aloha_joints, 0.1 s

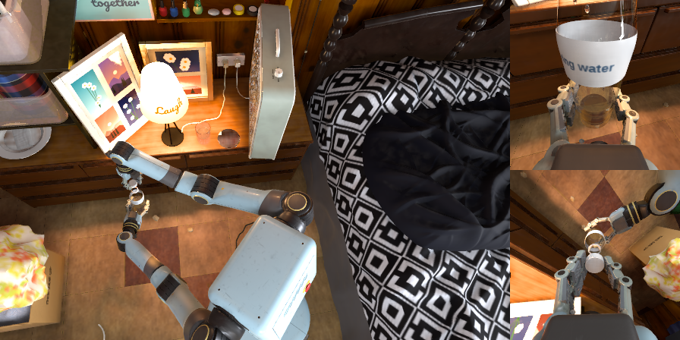R joints 88 -17 36 1 -106 -164, 718 -37 678, -1 12 -99, 0 99 12, 30. L joints 54 -8 39 64 -49 -95, 731 -25 465, 48 -78 -40, -87 -49 -9, 57. Torso joints 126. Camera 124 183 1942, 16 -41 -90, -83 -55 10
[0.941, -0.145, 0.676, 1.125, -0.858, -1.661, 0.55, 1.537, -0.292, 0.633, 0.018, -1.849, -2.860, 0.29, 0.126]

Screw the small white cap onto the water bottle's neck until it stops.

[0.940, -0.145, 0.679, 1.124, -0.859, -1.659, 0.51, 1.534, -0.291, 0.602, 0.017, -1.816, -2.862, 0.19, 0.126]
